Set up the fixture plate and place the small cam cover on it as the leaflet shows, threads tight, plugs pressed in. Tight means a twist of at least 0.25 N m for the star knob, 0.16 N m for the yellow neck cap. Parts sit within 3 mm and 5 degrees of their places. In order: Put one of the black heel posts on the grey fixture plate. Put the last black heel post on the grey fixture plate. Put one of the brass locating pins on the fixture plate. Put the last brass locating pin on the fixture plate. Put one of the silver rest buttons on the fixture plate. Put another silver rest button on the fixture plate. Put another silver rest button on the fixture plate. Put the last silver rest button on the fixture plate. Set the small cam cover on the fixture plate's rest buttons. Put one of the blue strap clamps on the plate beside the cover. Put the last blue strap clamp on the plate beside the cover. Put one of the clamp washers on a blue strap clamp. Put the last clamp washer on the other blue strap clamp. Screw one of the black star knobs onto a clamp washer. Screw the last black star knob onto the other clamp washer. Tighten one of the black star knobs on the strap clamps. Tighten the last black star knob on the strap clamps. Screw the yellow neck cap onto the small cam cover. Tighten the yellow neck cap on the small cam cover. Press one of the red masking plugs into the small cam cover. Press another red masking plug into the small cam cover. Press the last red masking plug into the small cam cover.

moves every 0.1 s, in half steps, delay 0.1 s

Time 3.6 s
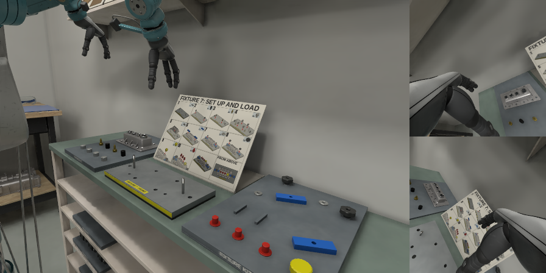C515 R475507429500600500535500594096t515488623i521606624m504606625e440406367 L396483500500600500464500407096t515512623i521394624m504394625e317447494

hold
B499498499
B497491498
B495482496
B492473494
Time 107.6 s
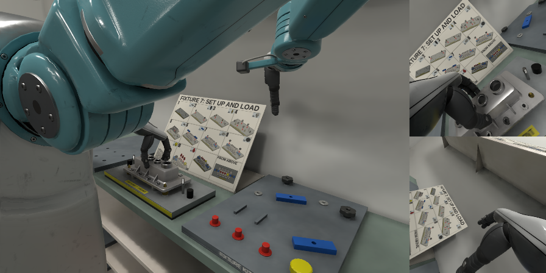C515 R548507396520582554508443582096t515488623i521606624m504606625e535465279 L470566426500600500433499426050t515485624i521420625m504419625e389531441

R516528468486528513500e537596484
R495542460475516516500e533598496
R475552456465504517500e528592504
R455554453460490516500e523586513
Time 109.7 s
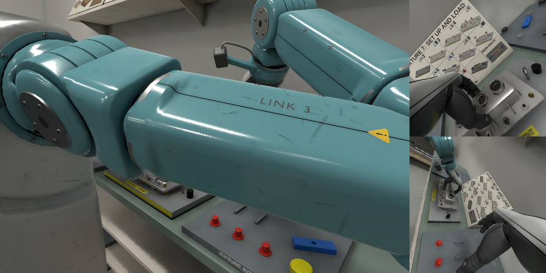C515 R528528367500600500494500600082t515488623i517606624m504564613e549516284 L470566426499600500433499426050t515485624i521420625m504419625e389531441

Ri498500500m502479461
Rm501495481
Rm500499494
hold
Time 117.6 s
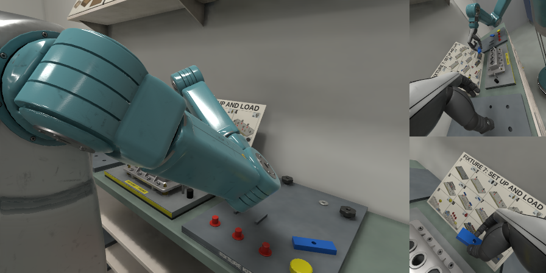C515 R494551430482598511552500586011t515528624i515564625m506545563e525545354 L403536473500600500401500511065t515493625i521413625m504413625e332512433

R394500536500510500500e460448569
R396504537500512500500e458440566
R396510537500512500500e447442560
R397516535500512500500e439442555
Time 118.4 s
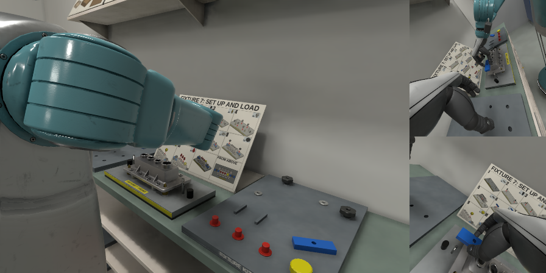C515 R450557446485598514566499576011t515528624i515564625m506545563e501525380 L403536473500600500401500511065t515493625i521413625m504413625e332512433

R489528503e493490505
hold
R502502501500500500500
R500498500
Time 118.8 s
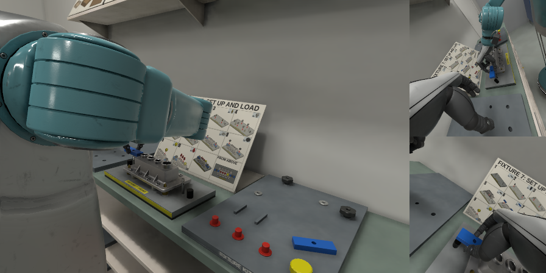C515 R446564448484598515568500574011t514528624i515564625m506545563e498522382 L403536473500600500401500511065t515493625i521413625m504413625e332512433

hold
hold
hold
hold
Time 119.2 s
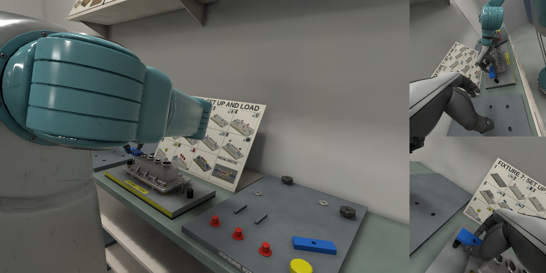C515 R446564448484598515568500574011t514529624i515564625m506545563e498522382 L403536473500600500401500511065t515493625i521413625m504413625e332512433

R500502500
R501504503500502500500e498492503
R500508504e495490504
R499508502501502498500
R498510499
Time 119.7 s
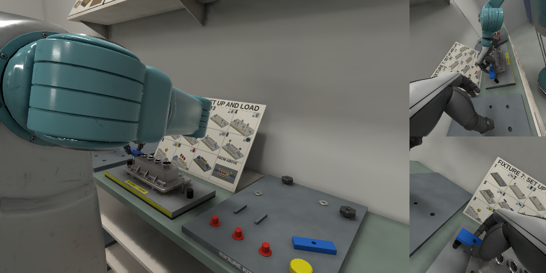C515 R446565448485598515568500573011t514529624i515564625m506545563e497521382 L403536473500600500401500511065t515493625i521413625m504413625e332512433

R500508500
R500508500
R500510500
R500510500
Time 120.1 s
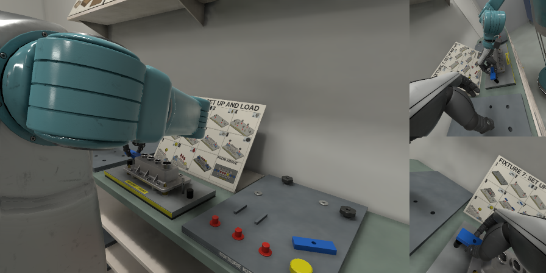C515 R446567448485598515569499573011t514529624i515564625m506545563e497522382 L403536473500600500401500511065t515493625i521413625m504413625e332512433

R500508500
R500508500
R501510498
R501510498
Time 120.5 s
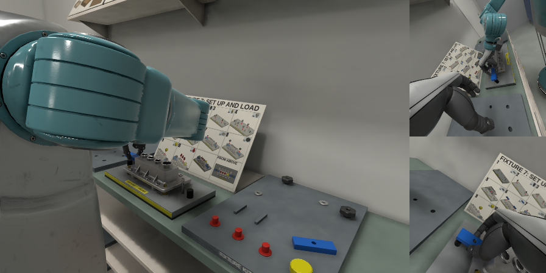C515 R446569448485598515569499573011t514528624i515564625m506545563e497523382 L403536473500600500401500511065t515493625i521413625m504413625e332512433

R500508500
R500508500
R500508500
R500506500
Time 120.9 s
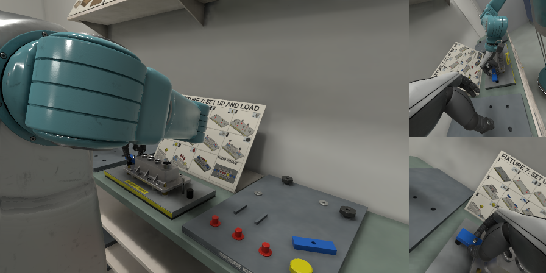C515 R446572448485598515569499573011t514528624i515564625m506545563e497525381 L403536473500600500401500511065t515493625i521413625m504413625e332512433

hold
hold
R500502500500498500500t502510498i502489497
R500502500500496500500t501503499i501496499
Rt500499500i500501500
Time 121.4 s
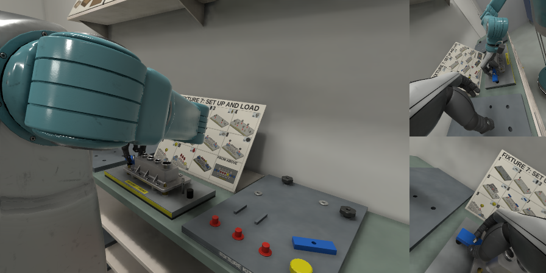C515 R446572448485598515568499573011t514528624i515564625m506545563e497525381 L403536473500600500401500511065t515493625i521413625m504413625e332512433

Ri500501500
Rt500499500i500502500
R500498500t500498500i500502500
R500488500t500494500i500506500m500500502
R502476501t500494500i500506500m500499506
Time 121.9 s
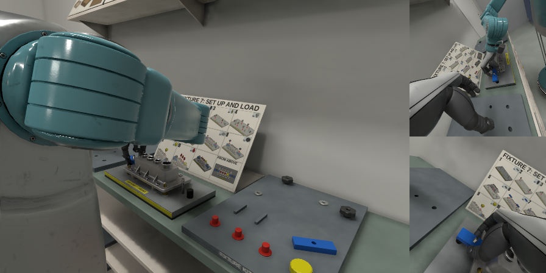C515 R446572448485598515568499574015t515526624i515567625m506545563e497525381 L403536473500600500401500511065t515493625i521413625m504413625e332512433

R518458501498496499500
R538442499498492499500m500500506e540464498
R561442487498490499500m500500506e567454488
R580450470497490498500e584460475
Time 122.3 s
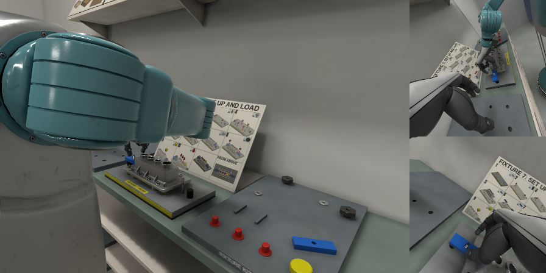C515 R450564448485598514565499576023t515520624i515573625m506544569e502520381 L403536473500600500401500511065t515493625i521413625m504413625e332512433

R589462457496490495500e593472459
R592472449498490496500m500500501e592484449
R590482444497488498500e591490439
R591490442495488497500e588492431
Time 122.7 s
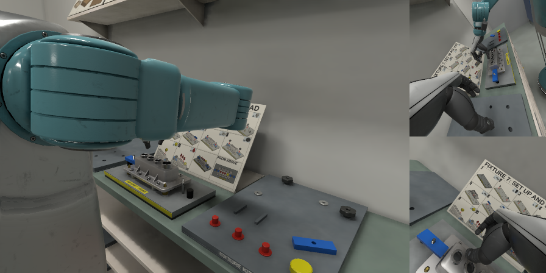C515 R468555440487598512560499580023t515520624i515573625m506543574e521514373 L403536473500600500401500511065t515493625i521413625m504413625e332512433

R591492439496490495500e581492424
R589496438498490496500e577492415
R589498438498490496500
R589502438495490497500
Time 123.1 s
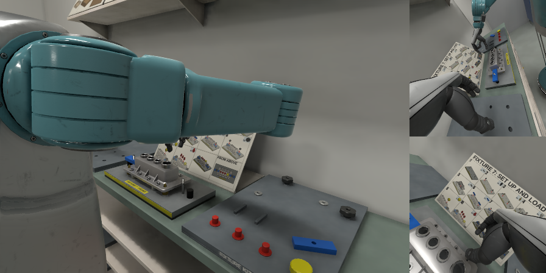C515 R488553426488599509552499585023t515520624i515573625m506543574e539512356 L403536473500600500401500511065t515493625i521413625m504413625e332512433

R587504437495488497500
R586506434498488496500
R585508433498490496500
R585510433498490496500e527490382
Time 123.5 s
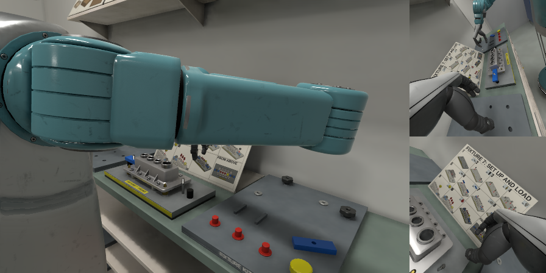C515 R509554410491599506544499590023t515520624i515573625m506543574e552512327 L403536473500600500401500511065t515493625i521413625m504413625e332512433

R585512433498490496500e516484384
R583512432498490496500
R583514432498488496500
R581516431498488496500
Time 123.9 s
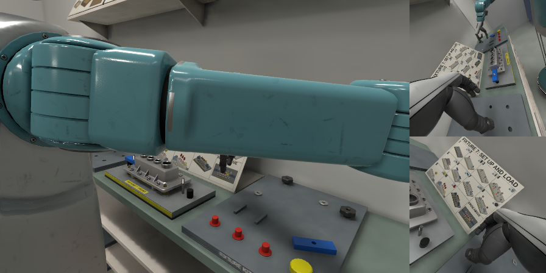C515 R525556397493600504538499592023t515520624i515573625m506543574e554510308 L403536472500600500401500511065t515493625i521413625m504413625e332512433

R581518431498490496500
R579520430499490497500
R578524429499490497500
R577524427498490496500
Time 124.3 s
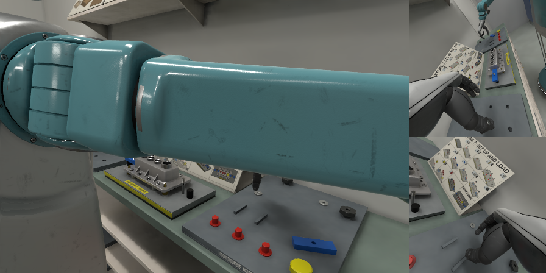C515 R545561380495600502529499596023t515520624i515573625m506543574e549506281 L403536473500600500401500511065t515493625i521413625m504413625e332512433

R575528426498488496500
R571534425498488496500
R558538427499490495500
R545540434500490496500
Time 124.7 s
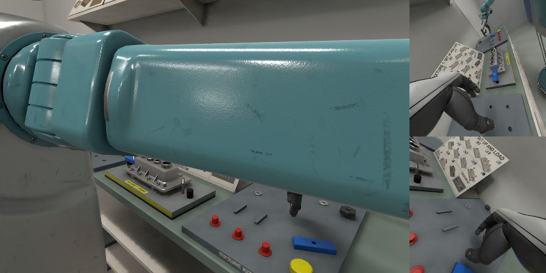C515 R558566366497600501522500598023t515520624i515573625m506543574e544504272 L403536472500600500401500511065t515493625i521413625m504413625e332512433

R523536451499492497500
R508526470
R499514486498498499500
hold
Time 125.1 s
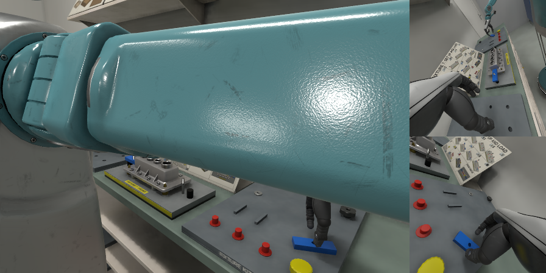C515 R565574355499600500517500599023t515520624i515573625m506543574e540502266 L403536473500600500401500511065t515493625i521413625m504413625e332512433

hold
hold
hold
R503510502
R504520505
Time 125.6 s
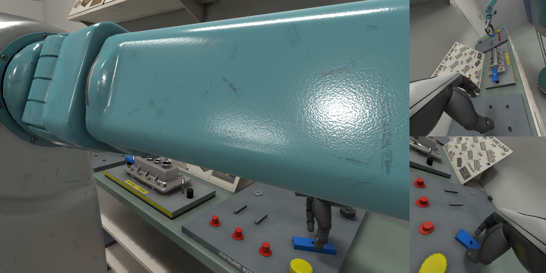C515 R564574354499600500517500599023t515520624i515573625m506543574e540502266 L403536473500600500401500511065t515493625i521413625m504413625e332512433

R502526504
R502522501
R501512498
R500504500
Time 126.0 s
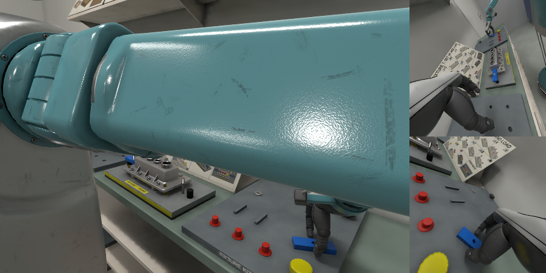C515 R565579355499600500517500599023t515520624i515573625m506543574e542503268 L403536473500600500401500511065t515493625i521413625m504413625e332512433

hold
hold
Rt501504500i500496500
hold
Rt500504500i500496500
